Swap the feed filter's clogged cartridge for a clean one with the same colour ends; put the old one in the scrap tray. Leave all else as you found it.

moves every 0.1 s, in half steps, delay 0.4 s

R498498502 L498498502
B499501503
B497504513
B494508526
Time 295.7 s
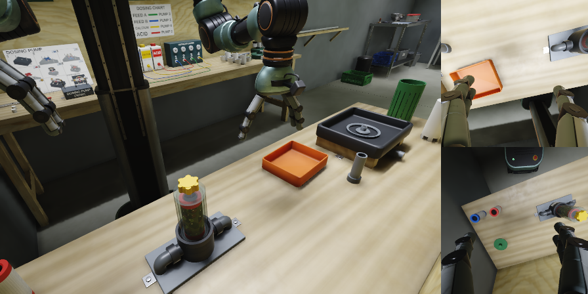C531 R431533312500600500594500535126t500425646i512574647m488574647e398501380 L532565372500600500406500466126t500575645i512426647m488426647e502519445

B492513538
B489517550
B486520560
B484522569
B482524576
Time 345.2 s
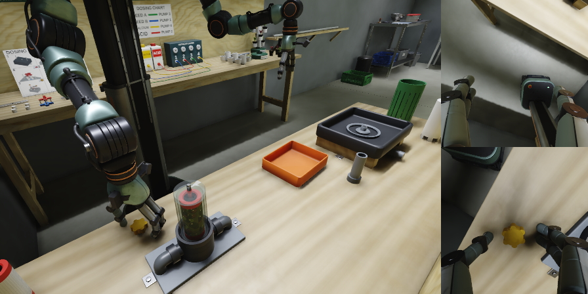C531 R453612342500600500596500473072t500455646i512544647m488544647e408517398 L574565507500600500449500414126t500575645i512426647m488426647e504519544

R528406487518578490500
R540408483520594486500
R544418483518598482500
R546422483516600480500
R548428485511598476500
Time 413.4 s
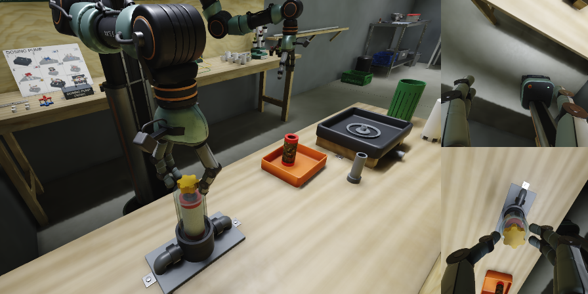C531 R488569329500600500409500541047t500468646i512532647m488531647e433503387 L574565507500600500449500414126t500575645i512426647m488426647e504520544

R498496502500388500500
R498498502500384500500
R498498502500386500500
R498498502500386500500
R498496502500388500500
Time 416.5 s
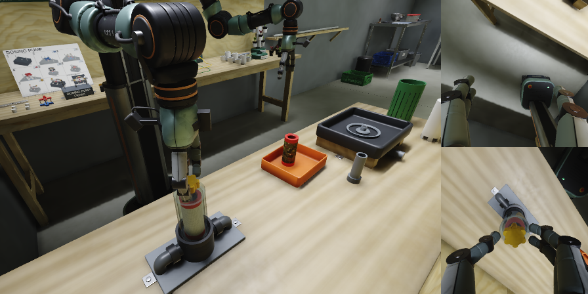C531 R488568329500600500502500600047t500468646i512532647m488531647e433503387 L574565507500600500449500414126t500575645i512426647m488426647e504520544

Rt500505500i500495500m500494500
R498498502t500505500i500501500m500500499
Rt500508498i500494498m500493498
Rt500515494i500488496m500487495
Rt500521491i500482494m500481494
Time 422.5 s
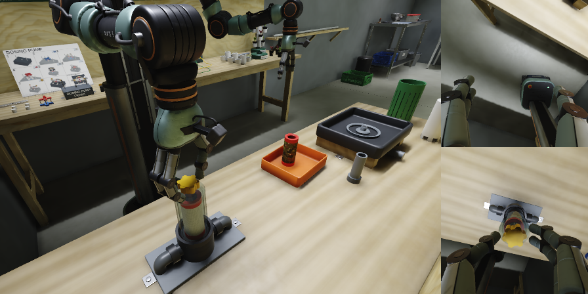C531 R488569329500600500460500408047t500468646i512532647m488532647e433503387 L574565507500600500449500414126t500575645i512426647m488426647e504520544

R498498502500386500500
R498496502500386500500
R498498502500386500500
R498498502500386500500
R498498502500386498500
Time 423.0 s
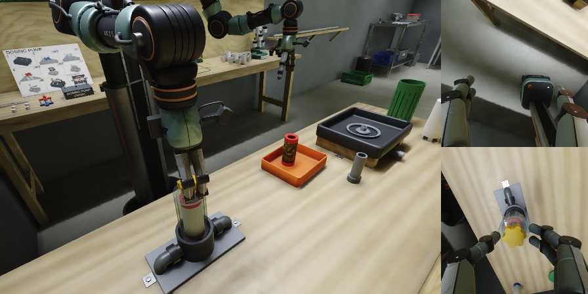C531 R488569329500600500548500412047t500468646i512532647m488532647e433503387 L574565507500600500449500414126t500575645i512426647m488426647e504520544

R498496502500388498500
R496498502500386500500
R498496502500386500500
R498498502500388500500
R498498502500386500500
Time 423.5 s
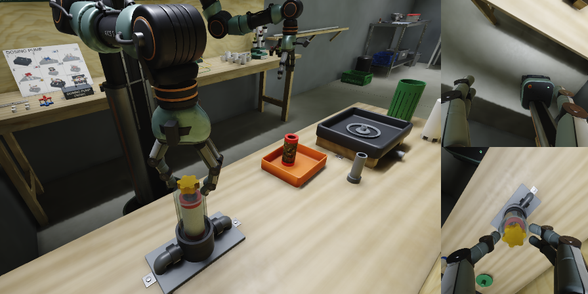C531 R488569329500600500600500493047t500468646i512532647m488532647e433503387 L574565507500600500449500414126t500575645i512426647m488426647e504520544

R498498502500386500500
R498496504500386500500
R498496504500410500500
R498498502500454500500
hold
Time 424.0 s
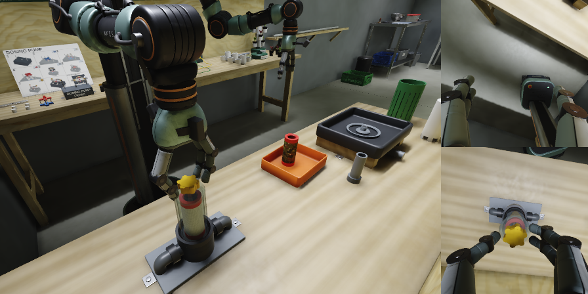C531 R488569329500600500559500581047t500468646i512532647m488532647e433503387 L574565507500600500449500414126t500575645i512426647m488426647e504520544

hold
hold
hold
Rt500505500i500495500m500494500
hold
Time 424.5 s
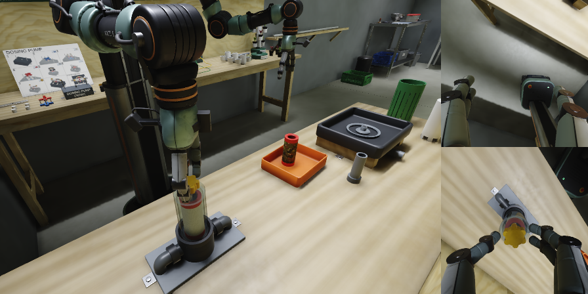C531 R488569329499600500502500600047t500468646i512532647m488532647e433503387 L574565507500600500449500414126t500575645i512426647m488426647e504520544

Rt500505500i500495500
Rt500505500i500495500m500494500
Rt500505500i500495500m500494500
Rt500505500i500495500m500494500
Rt500505500i500495500m500499500
Rt500506498i500496499m500494498
Rt500517493i500488496m500486495
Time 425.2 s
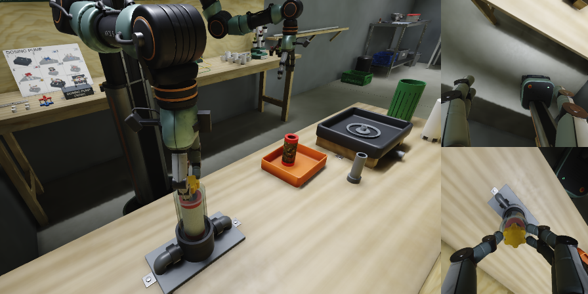C531 R488569329499600500502500600036t500473646i512526647m488526647e433503387 L574565507500600500449500414126t500575645i512426647m488426647e504520544

R498498502t500527487i500479492m500477491
R498498502498522500500t500529486i500477491m500476490
R498496502498566500500i500477491m500475490
R498496502500598500500t500524490i500480493m500479493
R498496502500612498500i500481493
R498496502500614500500
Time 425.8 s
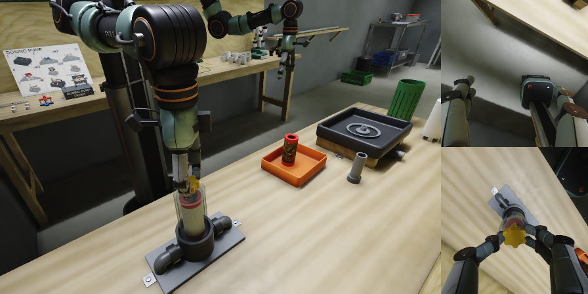C531 R488569329499600500508500600027t500479645i512522646m488523646e433503387 L574565507500600500449500414126t500575645i512426647m488426647e504520544

R498496502500614500500
R498496502500616500500
R498496502498614500500
R498496502498616500500
R498496502500614500500
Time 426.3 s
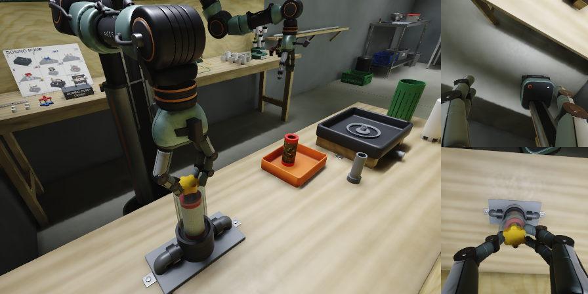C531 R488569329500600501579500561027t500478645i512522646m488523647e433503387 L574565507500600500449500414126t500575645i512426647m488426647e504520544

R498496502500612500500
R498496502500614500500
R498496502500616500500
R498496502500612500500
R498496502500614500500
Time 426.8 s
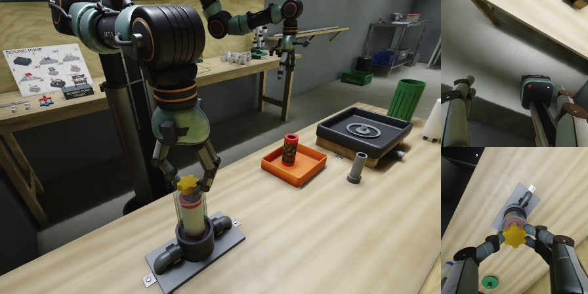C531 R488569329500600500594500466027t500478645i512522646m488522647e433503387 L574565507500600500449500414126t500575645i512426647m488426647e504520544

R498496502500612500500
R498496502500616500500
R498496502500614500500
R498496502500598500500
R498496502500578500500
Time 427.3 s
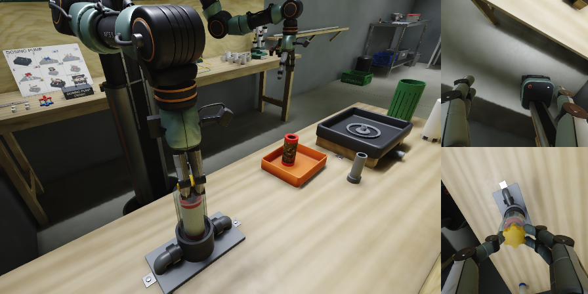C531 R488569329500600500521500402027t500478645i512522646m488522647e433503387 L574565507500600500449500414126t500575645i512426647m488426647e504520544

R498496502500556500500
R498496502500550500500
R498496502500550500500t500526488i500480492m500478492
R498496502500550500500t500528487i500478492m500476491
R498496502500550500500
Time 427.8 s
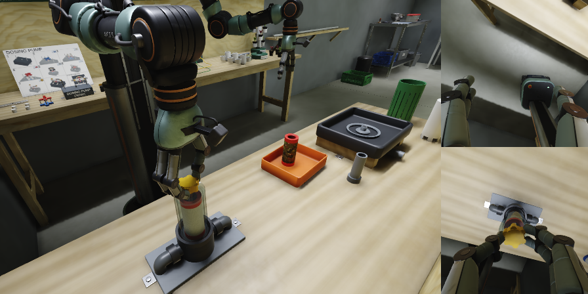C531 R488569329500600500438500421027t500478645i512522646m488522647e433503387 L574565507500600500449500414126t500575645i512426647m488426647e504520544

R498496502500550500500
R498496502500542500500
R498496502500530500500
R498496502498522500500
R498496502498518500500
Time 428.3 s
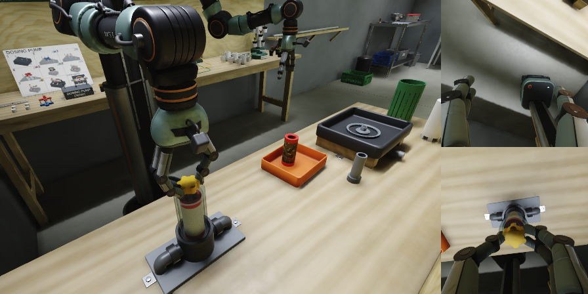C531 R488569329500600500413500451027t500478645i512522646m488522646e433503387 L574565507500600500449500414126t500575645i512426647m488426647e504520544

R498496502500518498500
R498496500500518498500
R498496500500524500500
R498496502500536500500
R498496502500546500500
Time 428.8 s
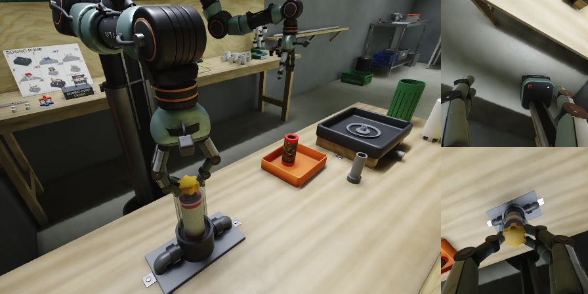C531 R488569329500600500403500474027t500478645i512522646m488522646e433503387 L574565507500600500449500414126t500575645i512426647m488426647e504520544

R498496500500550500500
R498496500500544500500
R498496502500532500500
R498496502500520500500
R498498502500494500500
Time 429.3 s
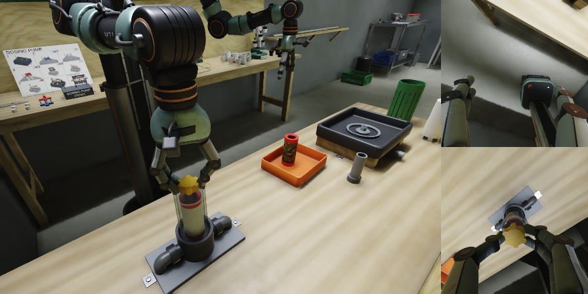C531 R488569329500600500400500505027t500478645i512522646m488522646e433503387 L574565507500600500449500414126t500575645i512426647m488426647e504520544

hold
hold
hold
hold
Rt500518493i500486495m500486495
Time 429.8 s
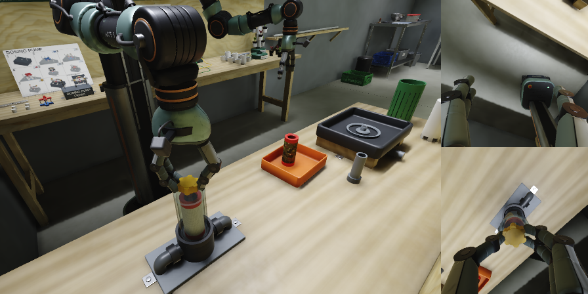C531 R488569329500600500401500514026t500478645i512522646m488521646e433503387 L574565507500600500449500414126t500575645i512426647m488426647e504520544

Rt500503499i500497499m500498499
Rt500499500i500501500m500501500
Rt500497500i500502500m500502500
Rt500497500i500503500m500503500
Rt500494500i500506500m500506500
Rt500485500i500514500m500516500
Rt500482500i500516500m500519500
Ri500513500m500514500
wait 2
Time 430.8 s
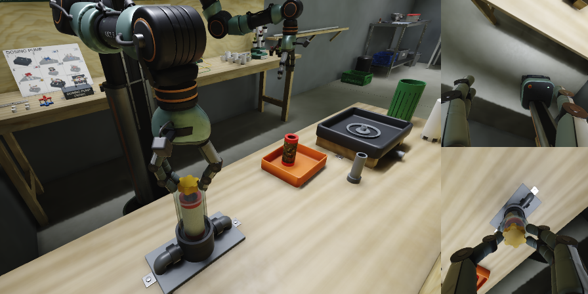C531 R488569329500600500401500514038t500472645i512528646m488527647e433503387 L574565507500600500449500414126t500575645i512426647m488426647e504520544

R498496502
hold
hold
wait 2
R498490502
R498472502
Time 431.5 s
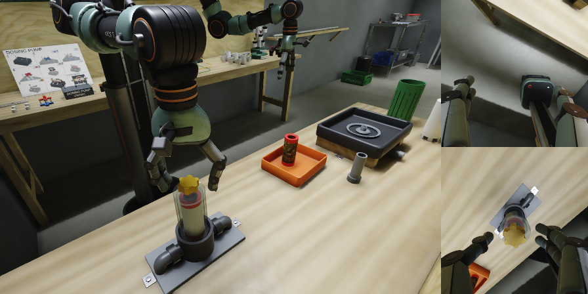C531 R488569329500600500401500514070t500456645i512543647m488543647e433503387 L574565507500600500449500414126t500575645i512426647m488426647e504520544

R492452508
R483430522
R467430543
R448452567
R434478586
R432498590
R440510581
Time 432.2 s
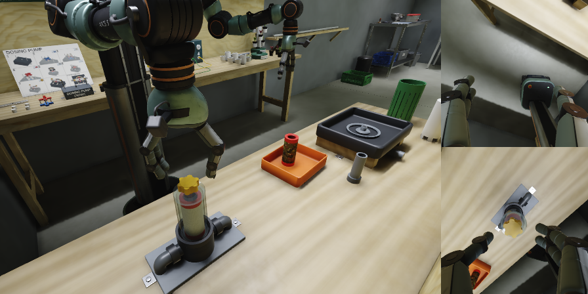C531 R486558332500600500401500514070t500456645i512543647m488543647e426506387 L574565507500600500449500414126t500575645i512426647m488426647e504520544

R455514561
R469512543
R484504520
hold
hold
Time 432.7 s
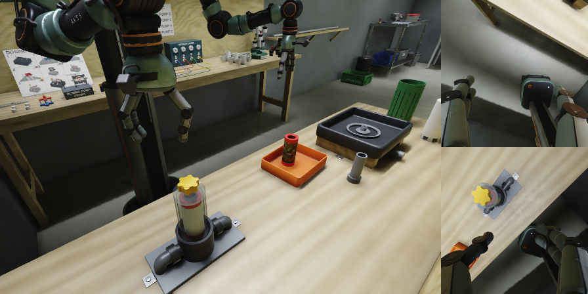C531 R472555350500600499401500514070t500456645i512543647m488543647e406513392 L574565507500600500449500414126t500575645i512426647m488426647e504520544

hold
R498498502
hold
hold
hold
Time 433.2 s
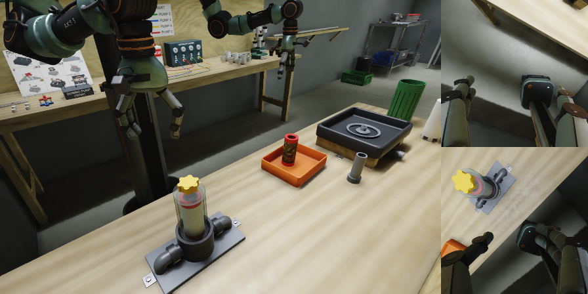C531 R468556355500600500401500514070t500456645i512543647m488543647e400514393 L574565507500600500449500414126t500575645i512426647m488426647e505520544

hold
hold
hold
hold
hold
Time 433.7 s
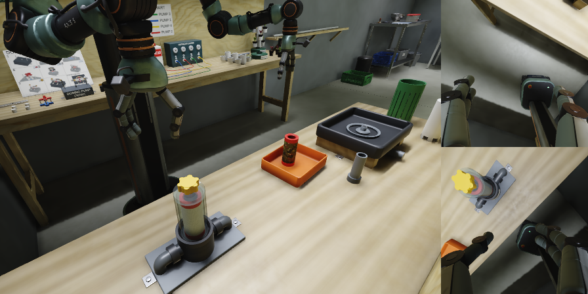C531 R468556355500600500401500514070t500456645i512543647m488543647e400514393 L574565507500600500449500414126t500575645i512426647m488426647e504520544

hold
hold
hold
hold
hold
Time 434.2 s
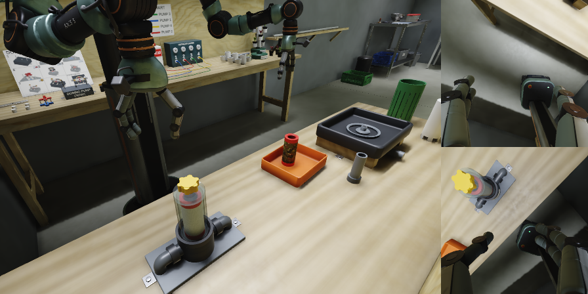C531 R468556355500600500401500514070t500456645i512543647m488543647e400514393 L574565507500600500449500414126t500575645i512426647m488426647e504520544

done
